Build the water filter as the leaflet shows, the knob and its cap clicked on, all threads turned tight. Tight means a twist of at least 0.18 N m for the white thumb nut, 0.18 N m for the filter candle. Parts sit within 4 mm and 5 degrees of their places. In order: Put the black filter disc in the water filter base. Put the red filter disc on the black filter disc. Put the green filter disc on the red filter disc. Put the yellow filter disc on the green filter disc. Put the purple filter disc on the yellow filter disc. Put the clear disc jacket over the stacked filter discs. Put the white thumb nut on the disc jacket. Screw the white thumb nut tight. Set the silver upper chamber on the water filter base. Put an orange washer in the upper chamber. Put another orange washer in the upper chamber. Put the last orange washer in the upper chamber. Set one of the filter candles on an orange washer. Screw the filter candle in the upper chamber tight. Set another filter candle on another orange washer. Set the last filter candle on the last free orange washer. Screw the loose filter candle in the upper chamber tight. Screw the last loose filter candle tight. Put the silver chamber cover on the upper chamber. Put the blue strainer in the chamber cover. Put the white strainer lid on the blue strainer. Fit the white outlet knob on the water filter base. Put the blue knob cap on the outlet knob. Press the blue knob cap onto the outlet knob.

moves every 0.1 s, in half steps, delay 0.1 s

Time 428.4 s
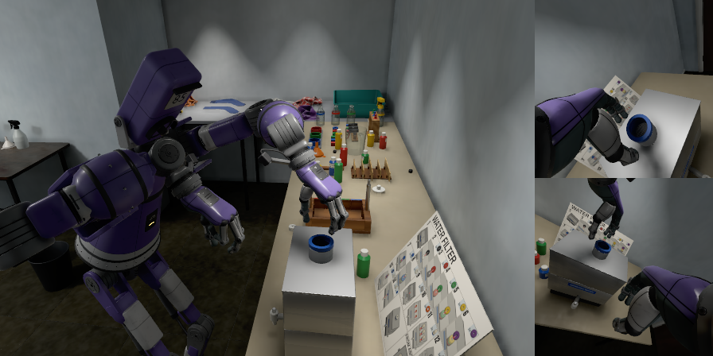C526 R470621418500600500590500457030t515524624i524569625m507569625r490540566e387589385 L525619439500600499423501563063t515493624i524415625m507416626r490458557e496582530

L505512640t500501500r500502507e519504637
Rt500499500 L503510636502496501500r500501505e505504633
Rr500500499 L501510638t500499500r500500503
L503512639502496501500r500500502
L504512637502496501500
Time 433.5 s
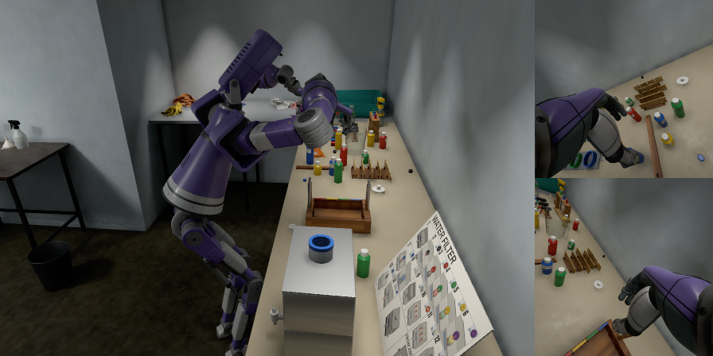C526 R565621594500600500594500534034t515522624i524571625m507571625r490540566e530589511 L545630693500600500402500482067t515494624i524413625m507412626r490460566e457593727

hold
hold
hold
hold
R503504502
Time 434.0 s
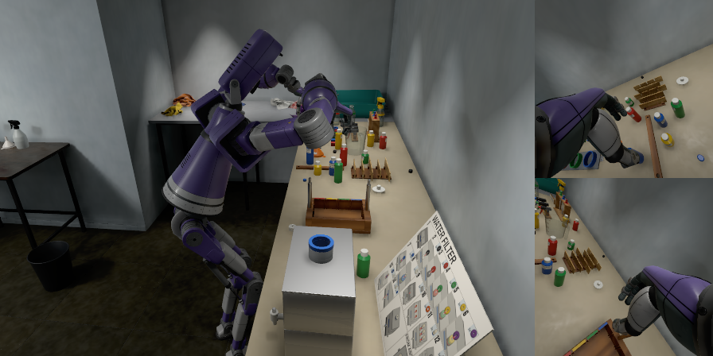C526 R565621593500600500594500534034t515522624i524571625m507571625r490540566e530589511 L545630693500600500402500482067t515494624i524413625m507412626r490460566e457593727

R521522515
R544546528
R562566541
R573580549
R577584551e543518554
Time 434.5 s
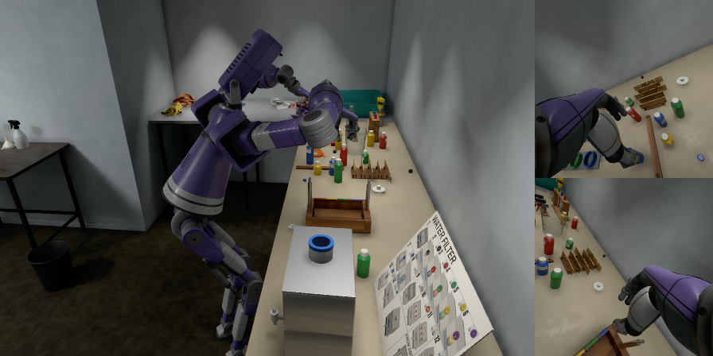C526 R575632600500600500594500534034t515522624i524571625m507571625r490540566e538592519 L545630693500600500402500482067t515494624i524413625m507412626r490460566e457593727

R578586552
R578586552
R578588552
R578584552e536534571
R578584552e530536572
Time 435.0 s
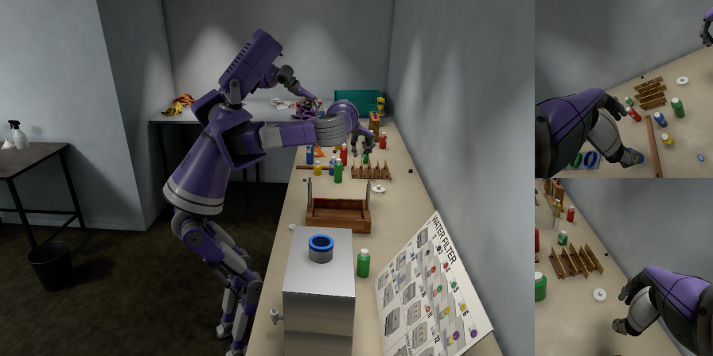C526 R596655614499600500594501534034t515522624i524571625m507571625r490540566e549600537 L545630693500600500402500482067t515494624i524413625m507412626r490460566e457593727

R580586553e529546584
R578584552e523550586
R573584549e515556586
R565582543e508558583
R542572527e502548560
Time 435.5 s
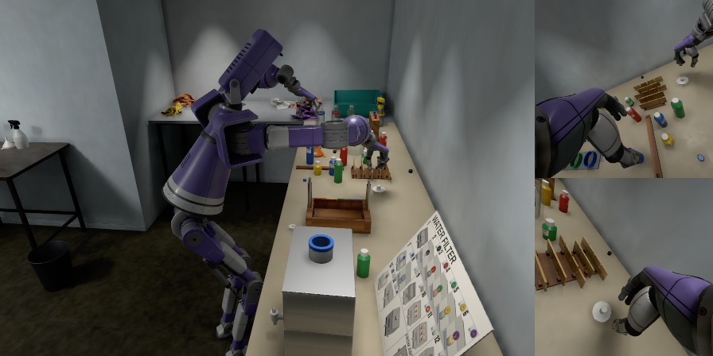C526 R616678628499600500594501534034t515522624i524571625m507571625r490540566e554614560 L545630693500600500402500482067t515494624i524413625m507412626r490460566e457593727

R518558510e498536530
R504534501e499520512
hold
hold
hold
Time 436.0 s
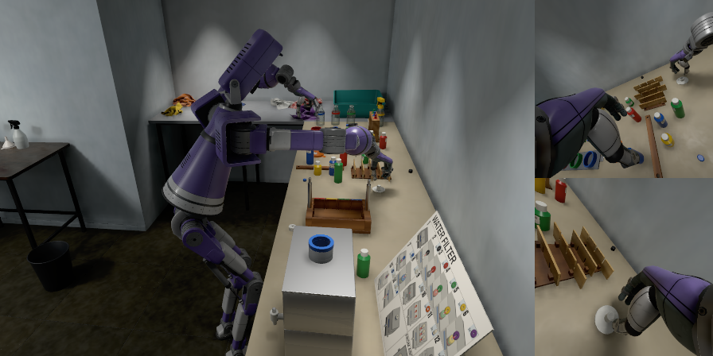C526 R620689630500600500594500534034t515522624i524571625m507571625r490540566e553619564 L545630693500600500402500482067t515494624i524413625m507412626r490460566e457593727

hold
hold
R499524502500498500500
R499548502
R497556500
R500546500
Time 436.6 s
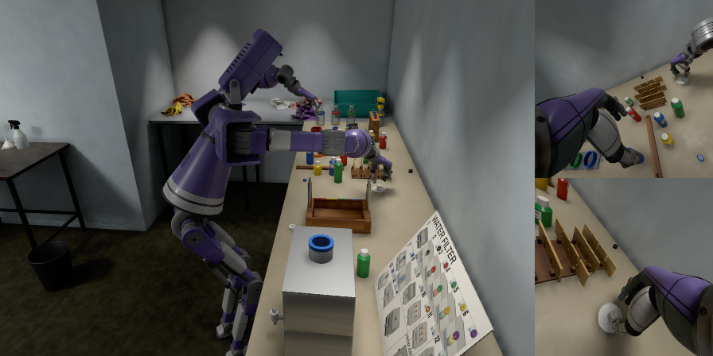C526 R620695631500600500594500535034t515522624i524571625m507571625r490540566e553623566 L545630693500600500402500482067t515494624i524413625m507412626r490460566e457593727

R500526500
R500508500
hold
hold
Rt500503500i500498500m500498500 L477516523500502500500
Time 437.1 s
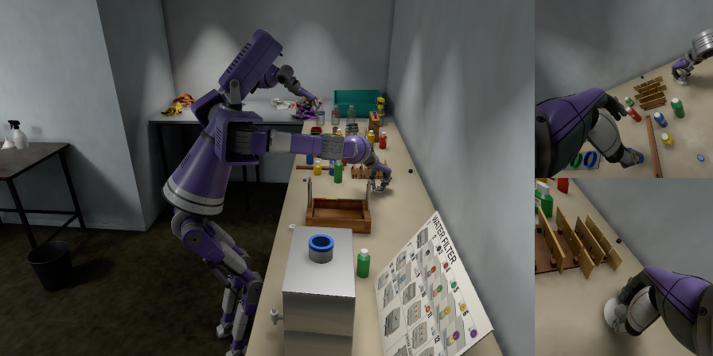C526 R620700631500600500594500535034t515522624i524571625m507571625r490540566e552625567 L545630693500600500402500482067t515494624i524413625m507412626r490460566e457593727

Rt500505500i500495500m500496500 L452532547500504500500
L433546568500506500500
Rt500504500i500495500m500496500 L423552578500508500500
Rt500504500i500495500m500496500 L422556580500508500500
Rt500504500i500495500m500496500 L426552575499506502500
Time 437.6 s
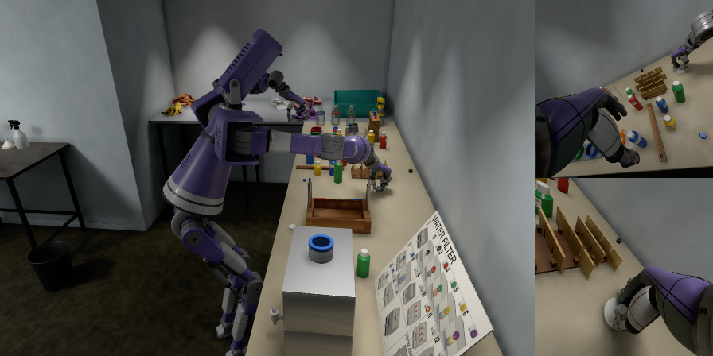C526 R620700631500600500594500535023t515527624i524565625m507566625r490540566e552625567 L530640708501600500401501487067t515494624i524413625m507412626r490460566e433606730

Rt500504500i500495500m500496500 L440542561499506502500
Rt500504500i500495500m500496500 L457530543
Rt500504500i500495500m500496500 L477516523
Rt500502500i500495500m500496500
Rt500499500i500500499m500496501
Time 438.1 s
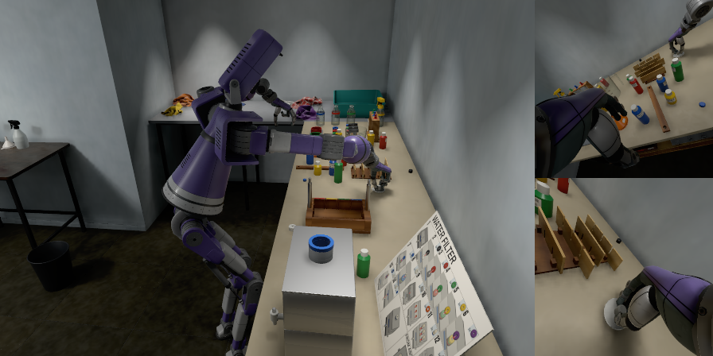C526 R620700631500600500594500535013t515532625i524559626m507560625r490540566e552625567 L518649720500600500400500491067t515494624i524413625m507412626r490460566e420611728

R500496500i500501499m500495500
R500468500t500507498i499496499m500499499
R497436493t501516495i499492498m499497497r500500498e507458476
R491416464500498500500r500500497e507442441 L500500500
R483414437500494500500t502515495i498491497m499494497e500442412
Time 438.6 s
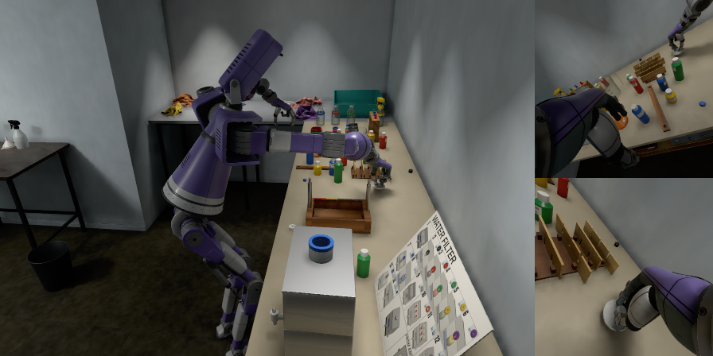C526 R619691629500600500594500535010t514533624i524558626m506559625r490540565e554618560 L518649720500600500400500491067t515494624i524413625m507412626r490460566e420611728

R478416416500492500500t503516495i498490497m500493497r500500497e490448395
R475418407500492500500t503518494i497489496m500492496r500500497e479452390
R473424406500492503500t503520493i497488495m500492496e470458396
R473424403499490502500t503521493i497488495m499491496r500500497
R473424403499490502500m499492496
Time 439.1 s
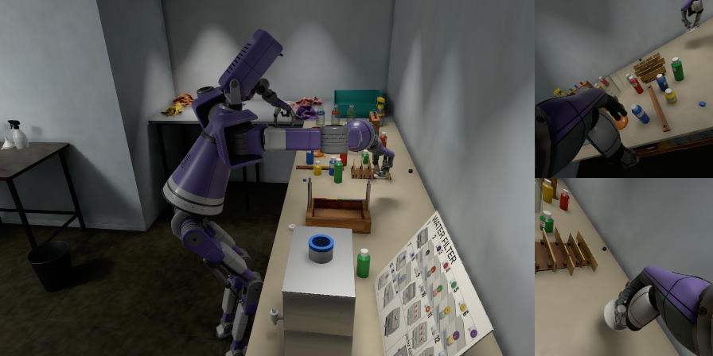C526 R613669606501600500591499541009t514533624i524558625m506558624r490540560e548606532 L518649720500600500400500491067t515494624i524413625m507412626r490460566e420611728

R473424403499492502500r500501497
R473424406499492502500
R474422404500492500500
R474424404502490501500i497487495r500501499
R474424404499490502500
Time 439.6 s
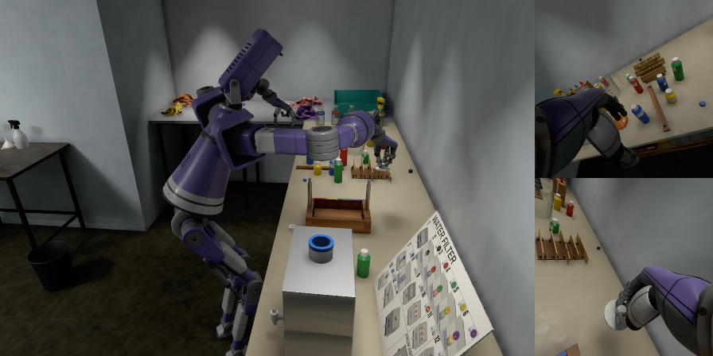C526 R606648581501600500587499548009t514534624i524558625m505558624r490541557e533602510 L518649720500600500400500491067t515494624i524413625m507412626r490460566e420611728

R474422404499492502500
R474422404499492502500r500501499
R475428407499492502500
R477434414500492500500
R482446431500494500500
